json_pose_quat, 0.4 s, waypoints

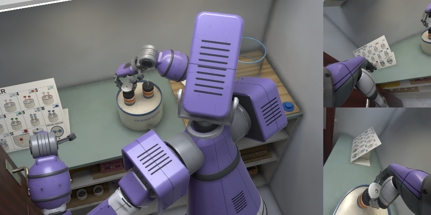R 557 -34 231, 1 1 -100, 84 54 2, 44, tips 15 16 124, 24 75 125, 6 75 125, -10 42 58. L 392 376 312, 0 0 -100, -100 0 0, 96, tips 15 12 123, 21 -106 124, 4 -106 125, -13 -107 122. Base. Camera -337 417 1307, 51 -36 -78, -61 -80 -3
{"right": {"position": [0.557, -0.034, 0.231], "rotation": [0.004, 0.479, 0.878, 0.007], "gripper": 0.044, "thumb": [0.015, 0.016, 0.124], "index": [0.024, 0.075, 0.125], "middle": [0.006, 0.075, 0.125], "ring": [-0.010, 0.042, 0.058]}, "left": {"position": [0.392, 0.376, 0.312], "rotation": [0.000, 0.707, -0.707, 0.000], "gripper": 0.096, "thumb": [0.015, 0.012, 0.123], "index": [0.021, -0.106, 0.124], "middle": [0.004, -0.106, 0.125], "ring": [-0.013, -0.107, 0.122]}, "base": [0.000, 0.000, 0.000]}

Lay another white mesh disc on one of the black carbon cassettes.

{"right": {"position": [0.557, -0.035, 0.199], "gripper": 0.029, "thumb": [0.016, 0.022, 0.124], "index": [0.024, 0.073, 0.125], "middle": [0.006, 0.071, 0.124]}}
